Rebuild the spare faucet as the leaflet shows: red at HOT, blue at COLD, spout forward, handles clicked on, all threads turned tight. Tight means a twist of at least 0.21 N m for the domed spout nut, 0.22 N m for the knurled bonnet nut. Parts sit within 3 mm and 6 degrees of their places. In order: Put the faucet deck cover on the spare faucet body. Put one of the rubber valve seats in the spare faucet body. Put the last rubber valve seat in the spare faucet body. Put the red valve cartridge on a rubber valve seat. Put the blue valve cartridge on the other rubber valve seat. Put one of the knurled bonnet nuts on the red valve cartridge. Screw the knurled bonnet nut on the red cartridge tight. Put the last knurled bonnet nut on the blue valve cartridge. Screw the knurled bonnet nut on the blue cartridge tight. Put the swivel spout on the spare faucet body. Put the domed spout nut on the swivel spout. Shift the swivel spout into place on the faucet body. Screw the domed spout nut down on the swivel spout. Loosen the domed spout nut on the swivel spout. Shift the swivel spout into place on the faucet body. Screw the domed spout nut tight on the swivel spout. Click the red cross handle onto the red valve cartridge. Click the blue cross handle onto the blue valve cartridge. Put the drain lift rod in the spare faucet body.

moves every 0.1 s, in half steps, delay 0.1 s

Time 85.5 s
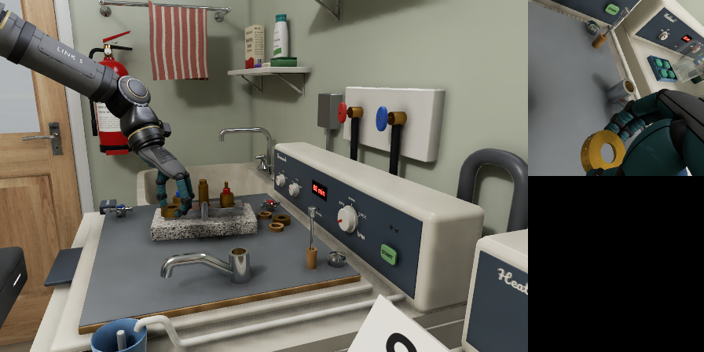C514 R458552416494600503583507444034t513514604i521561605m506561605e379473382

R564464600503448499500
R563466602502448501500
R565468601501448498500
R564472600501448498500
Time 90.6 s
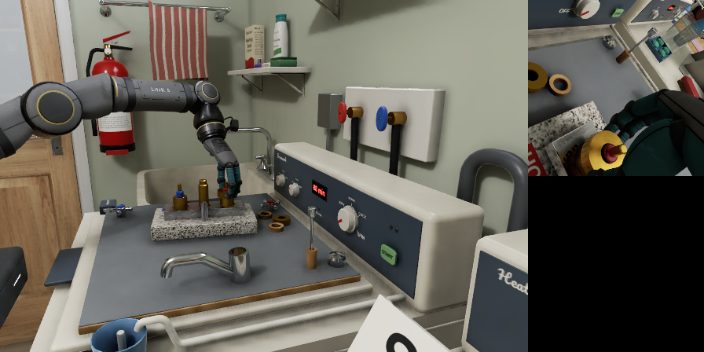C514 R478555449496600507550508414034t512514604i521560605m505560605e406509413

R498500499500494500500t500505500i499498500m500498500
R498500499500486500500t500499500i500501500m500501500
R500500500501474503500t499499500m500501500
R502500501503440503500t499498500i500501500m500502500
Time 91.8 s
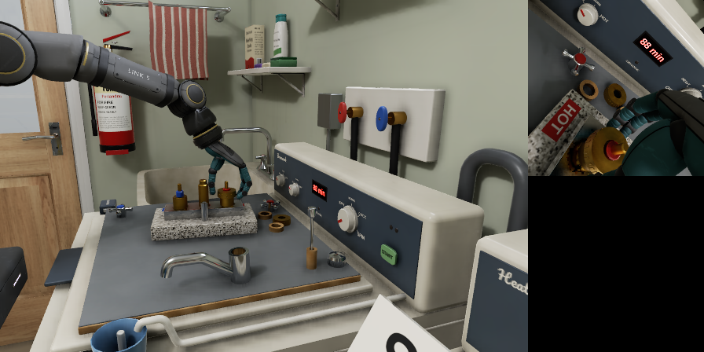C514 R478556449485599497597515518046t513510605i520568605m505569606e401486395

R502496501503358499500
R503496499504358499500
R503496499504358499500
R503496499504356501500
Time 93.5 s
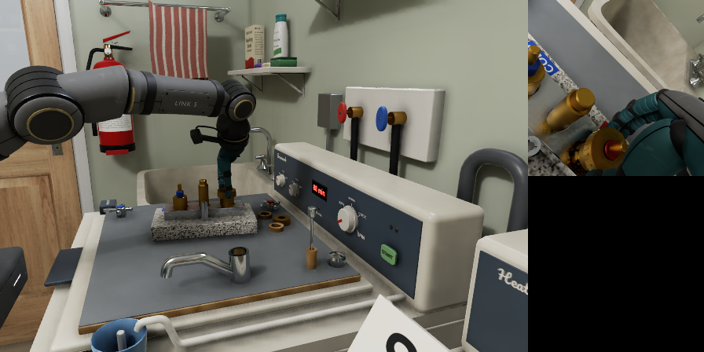C514 R478556449503599486479514597039t512514605i520565605m505565606e422505385

R501498498500514500500t500504499i500498499m500498499
R501498498500528500500t501509498i499496499m500496498
R503498499500562500500t501514497i499492499m500492498
R503500499500598500500t502514497
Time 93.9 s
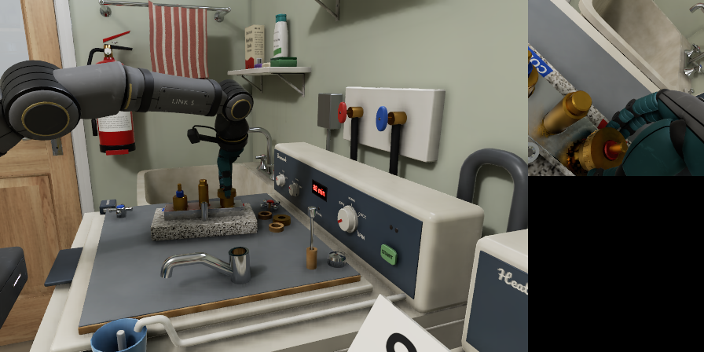C514 R478556449502599486489514598036t512515604i520564605m506564605e421503384

R503500497500626500500t502515497i499492499m499492498
R501500496500640500500m499493499
R504498495503644499500
R504498495503646499500
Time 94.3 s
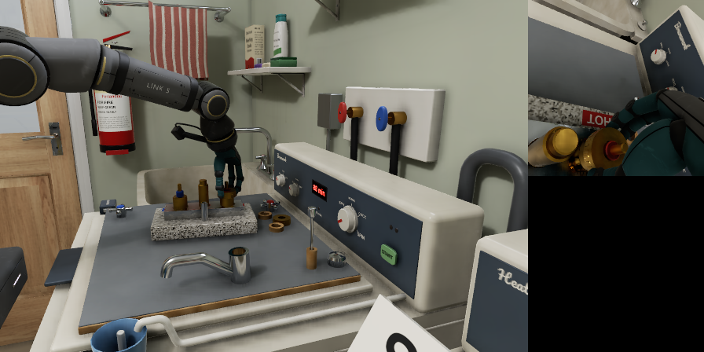C514 R478556449492599487551515584035t512516604i520563605m505563605e412492383

R502498494501646498500e437474567
R502498494501648498500
R502498494499648497500
R502498494499648497500
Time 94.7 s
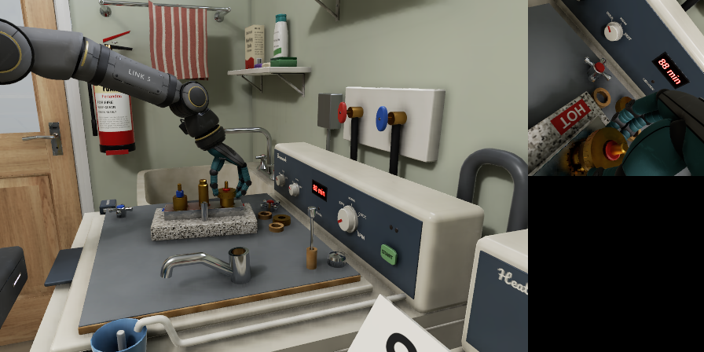C514 R478556449485599497596515523035t513516604i520563605m505563605e402486392

R501498496497648497500
R499498496497640497500
R499498497497604497500
R499498497
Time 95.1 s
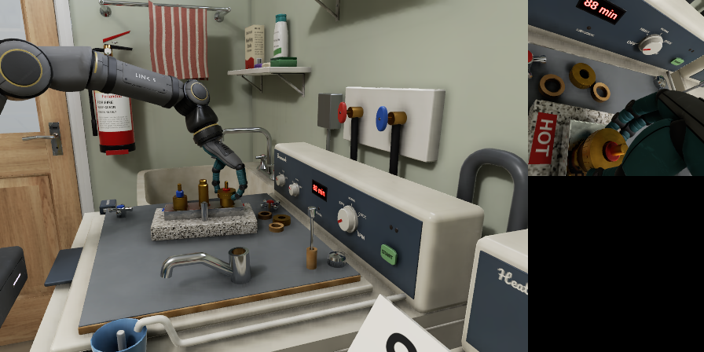C514 R478556449488599508584515448035t513515604i520563605m505562605e401493405

hold
hold
hold
hold
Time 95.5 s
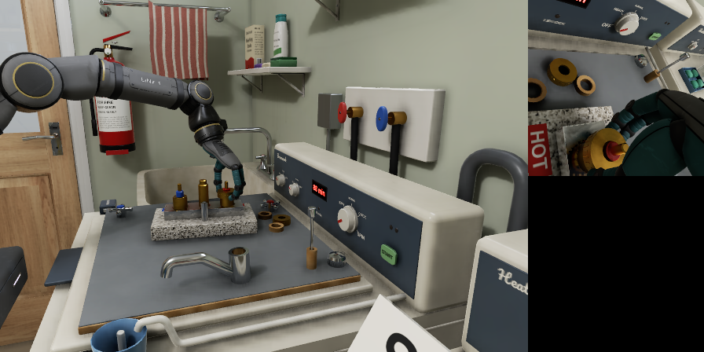C514 R478556449490599509574513434035t512515604i520563605m505562605e402497409

Rt501512498i499495499m501495499
R501498498500496500500t500504500i500498500m500498500
R501498498500488500500t500499500i500501500m500501500
R501498498500472500500t500499500i500501500
R503498499501436503500t500499500i500502500m500502500
R503498499501400503500t500498500i500503500m500503500
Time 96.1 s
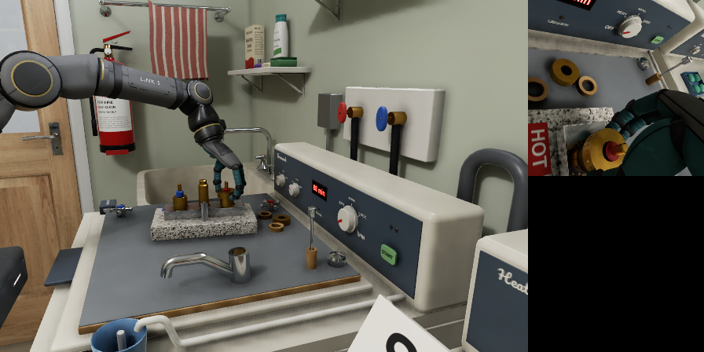C514 R478556449489599508578513438038t513513605i520564605m505564606e402496408

R503498499502372501500t500496500i500504500m500504500
R500498500500360500500
R499498502501354498500t500498500m500502500
R499498502501352498500
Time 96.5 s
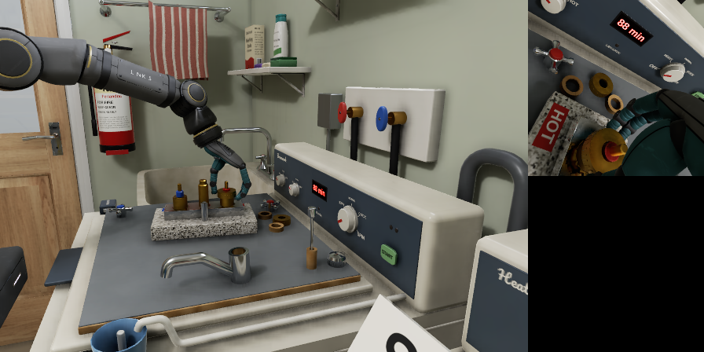C514 R478556449485599501599515493045t513510605i520568605m505567606e400488399

R499498502503352499500
R499496502503352499500
R501496503504352499500t500501500
R502494501504352499500
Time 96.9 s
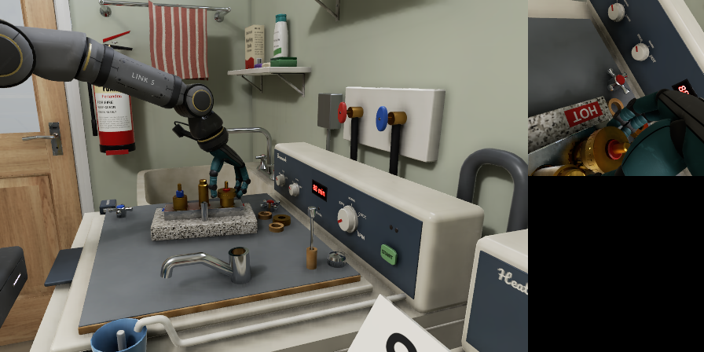C514 R477557449489599489574516566047t513509605i520568605m505568606e406487387

R503494499506352502500
R501496498506358502500
R499498496506396502500
R499500496504440501500
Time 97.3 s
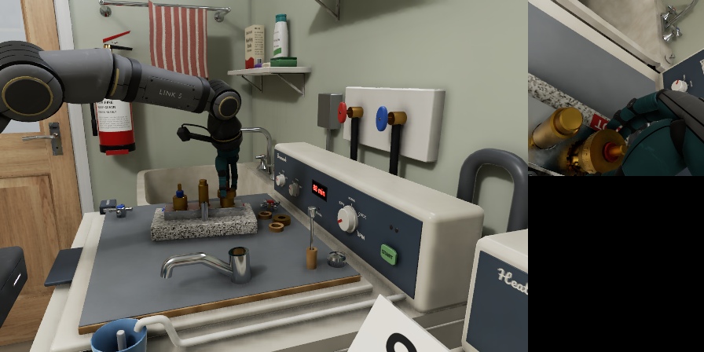C514 R478556450500599485504515599046t513510605i520568605m505568606e418499383

hold
R499500497
hold
hold
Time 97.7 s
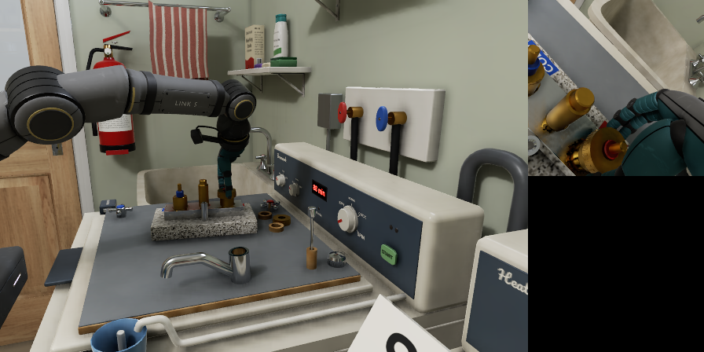C514 R478556449504599487478514597046t513510605i520568605m505568606e422505385

R501500498500502500500t500503500i500497500m500497500
R501500498500504500500t500505500i500495500m500495500
R501498498500506500500i500495500m500495500
R501498498500508500500t500505500i500495500m500494500
R501498498500514500500t500500499i500499500m500499500
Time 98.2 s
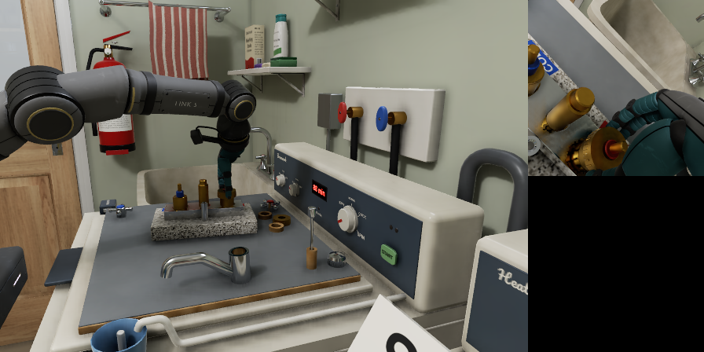C514 R478556449503599487480514597039t513514605i520565605m505565606e422505385

R501498498500528500500t500506499i499497500m500497499
R501498498500562500500t501512498i499495499m500495498
R503498499500598500500t501515498i499493499m500492498e455430477
R503500497500626500500m500493498
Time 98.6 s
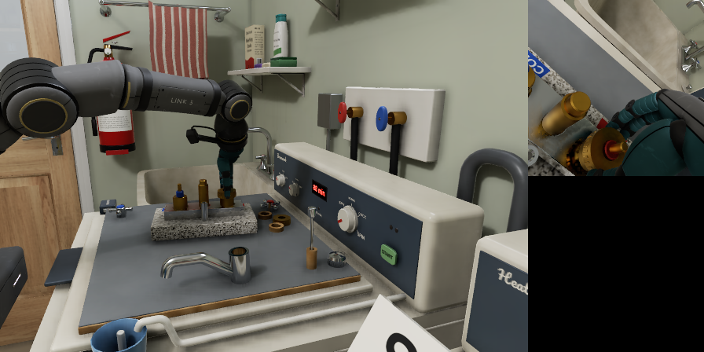C514 R478556449501599486494514599036t512515604i520564605m505563605e420501383

R503500497500640500500t502515497i499492499m500492498
R501500496501644498500
R502498494503646499500
R502498494503646499500
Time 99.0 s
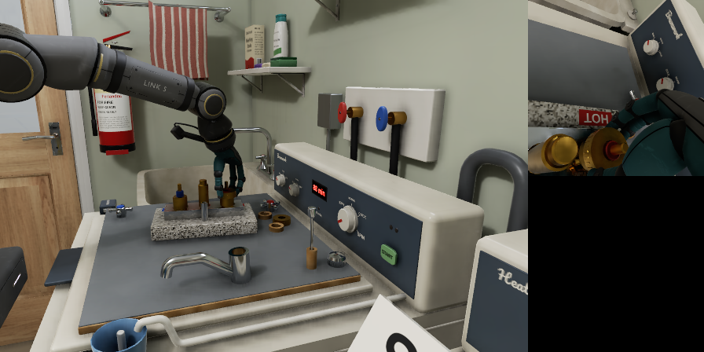C514 R478556449491599487560515579035t512516604i520563605m505563605e410489384

R502498494501648498500
R502498494499648497500
R501498496499648497500
R501498496497648497500
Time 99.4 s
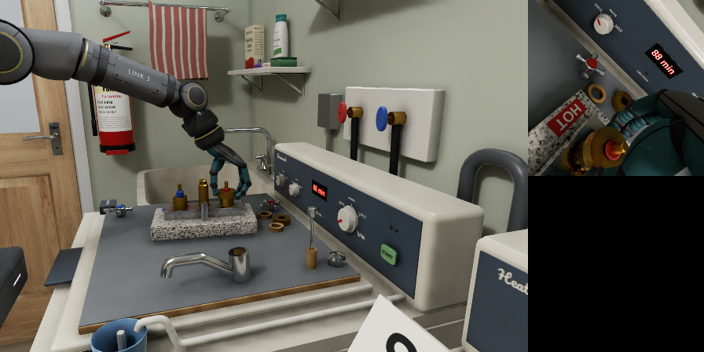C514 R478556449484599499598516513035t513516604i521563605m505563605e401487395

R499498496497640497500
R499498497497604497500
hold
hold
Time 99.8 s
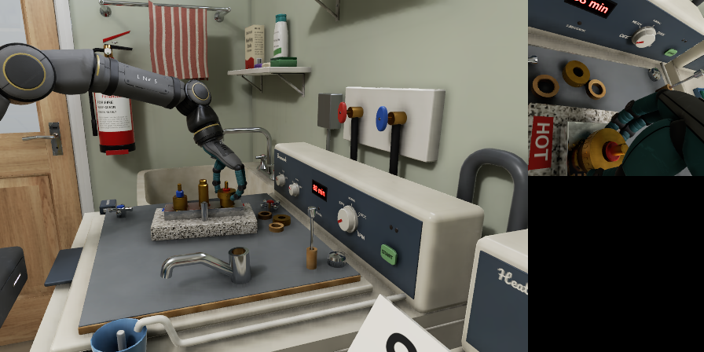C514 R478556449488599509581515443035t512515604i520562605m505562605e401495407

hold
hold
hold
Rt502513498i499495499m500495499
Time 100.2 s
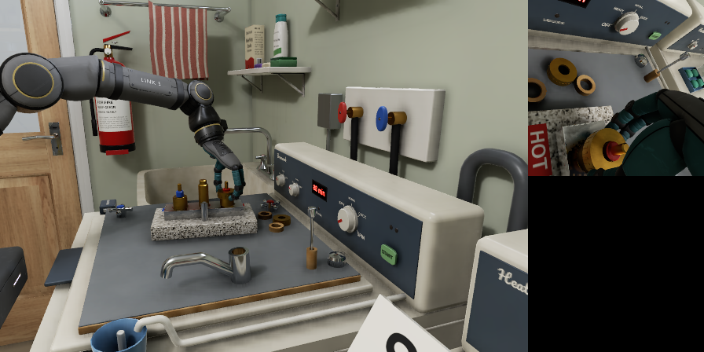C514 R478556449490599509574514434035t512515604i520562605m505562605e402498409

R501498498500496500500t501504500i500498500m500498500
R501498498500486500500t500499500i500501500m500501500
R501498498500472500500t500499500i500501500
R503498499500438500500t500498500i500502500m500502500
R502500501499400502500t500498500i500502500m500502500
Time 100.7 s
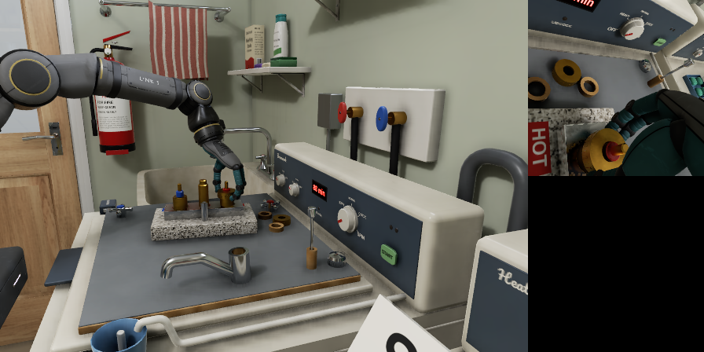C514 R478556449489599508580514441039t512513605i520564606m505564606e401496408

R502500501499372502500t500496500i500505500m500505500
R500498500502360501500
R499498502503354499500t500499500
R499496502503354499500
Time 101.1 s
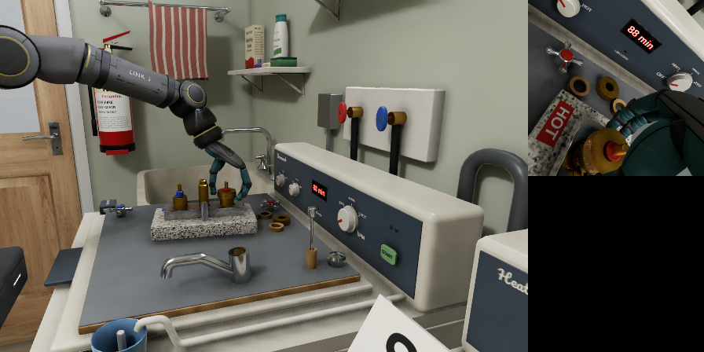C514 R478557449485599499599515503047t512509605i520568606m505568606e400488399

R499498502501352498500
R500496500503352499500
R502496501504352499500e579548429
R502494501504352499500
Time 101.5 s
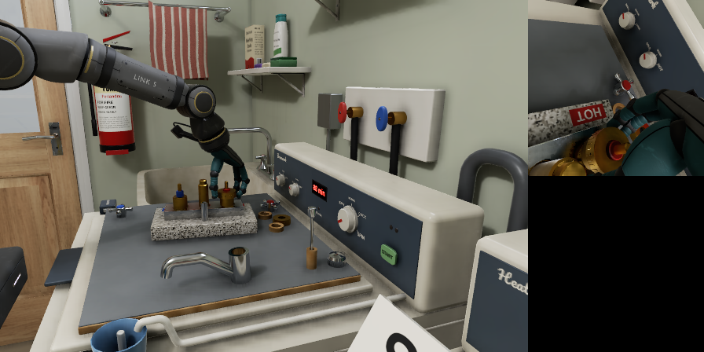C514 R477557449490599487567516573047t512510605i520569606m505569606e406487387

R503494499504352501500
R501494498504360501500
R500498494506396502500
hold
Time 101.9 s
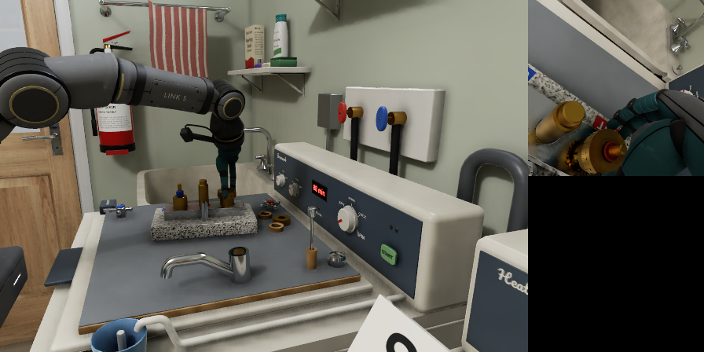C514 R478556450502599485496515599047t512510605i520569606m505569606e419499382

hold
hold
hold
hold
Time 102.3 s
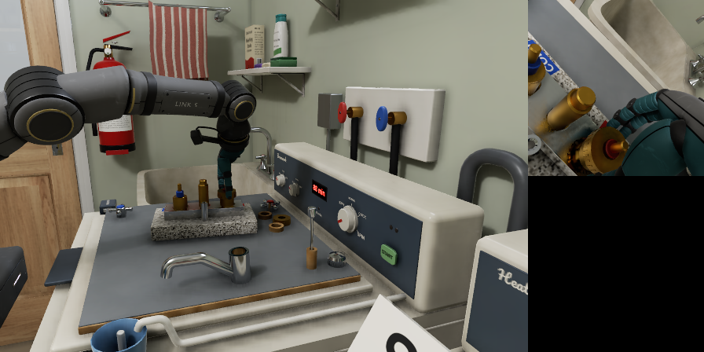C514 R478556449503599487478513597047t512510605i520569606m505569606e422505384

Rt500503500i500497500m501497500
R500498500498504499500t500506500i500495500m501495500
Rm500495500
R500498500500508500500t500505500i500495500m500494500
R501500498500514500500t501500500i500499500m500499500
